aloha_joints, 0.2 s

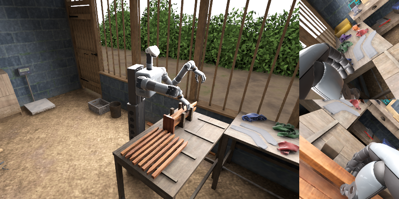R joints 87 25 -102 120 44 -89 133, 424 85 948, 0 0 -100, 98 -18 0, 19, tips 17 30 123, 25 66 124, 6 66 124, -14 65 121. L joints 8 38 28 136 53 -100 6, 478 378 1169, 19 -4 -98, -96 18 -20, 32, tips 17 -23 123, 26 -71 125, 6 -71 124, -15 -72 121. Torso joints 724. Base. Camera 804 -1440 1815, -41 80 -44, 89 46 0
[0.147, 0.657, 0.490, 2.367, 0.922, -1.743, 0.112, 0.33, 0.017, -0.023, 0.123, 0.026, -0.071, 0.125, 0.006, -0.071, 0.124, -0.015, -0.072, 0.121, 1.516, 0.441, -1.788, 2.098, 0.769, -1.552, 2.322, 0.20, 0.017, 0.030, 0.123, 0.025, 0.066, 0.124, 0.006, 0.066, 0.124, -0.014, 0.065, 0.121, 0.724, 0.000, 0.000, 0.000]

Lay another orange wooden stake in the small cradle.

[0.146, 0.657, 0.490, 2.367, 0.923, -1.743, 0.111, 0.34, 0.017, -0.022, 0.123, 0.025, -0.071, 0.125, 0.006, -0.071, 0.124, -0.015, -0.072, 0.121, 1.498, 0.456, -1.810, 2.094, 0.742, -1.537, 2.327, 0.04, 0.019, 0.062, 0.109, 0.023, 0.047, 0.117, 0.006, 0.056, 0.120, -0.013, 0.059, 0.119, 0.724, 0.000, 0.000, 0.000]
